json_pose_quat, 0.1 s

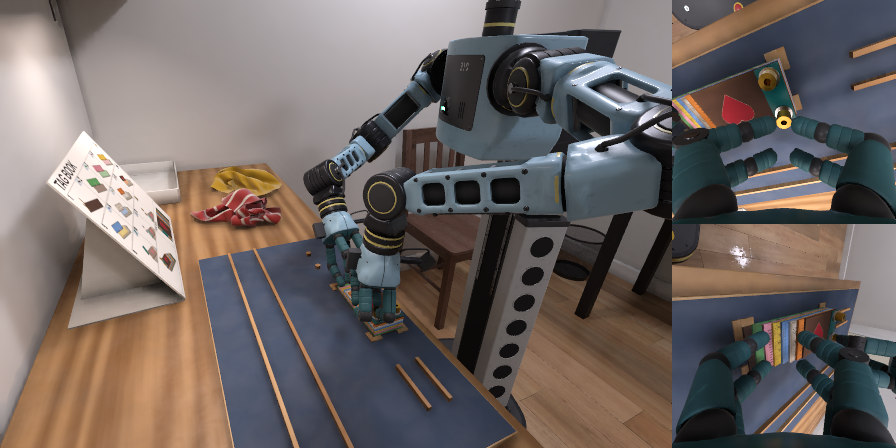R 364 218 43, -24 65 -72, -25 67 70, 28, tips 19 -23 131, 19 22 131, -19 22 131, -19 -23 131. L 357 340 49, 12 -1 -99, 0 100 -1, 12, tips 19 14 109, 19 -14 109, -19 -14 109, -19 14 109. Base. Camera 454 801 440, -8 -90 -43, -100 8 2
{"right": {"position": [0.364, 0.218, 0.043], "rotation": [0.066, 0.163, -0.912, -0.370], "gripper": 0.028, "thumb": [0.019, -0.023, 0.131], "index": [0.019, 0.022, 0.131], "middle": [-0.019, 0.022, 0.131], "ring": [-0.019, -0.023, 0.131]}, "left": {"position": [0.357, 0.340, 0.049], "rotation": [0.058, -0.002, 0.998, -0.003], "gripper": 0.012, "thumb": [0.019, 0.014, 0.109], "index": [0.019, -0.014, 0.109], "middle": [-0.019, -0.014, 0.109], "ring": [-0.019, 0.014, 0.109]}, "base": [0.000, 0.000, 0.000]}

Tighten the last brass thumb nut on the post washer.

{"right": {"position": [0.363, 0.220, 0.041], "rotation": [0.067, 0.163, -0.911, -0.373], "gripper": 0.031, "thumb": [0.019, -0.025, 0.131], "ring": [-0.019, -0.025, 0.133]}, "left": {"position": [0.355, 0.349, 0.049], "rotation": [0.057, -0.228, 0.972, 0.010], "gripper": 0.002, "thumb": [0.019, 0.009, 0.110], "index": [0.019, -0.009, 0.109], "middle": [-0.019, -0.010, 0.110], "ring": [-0.019, 0.010, 0.109]}}
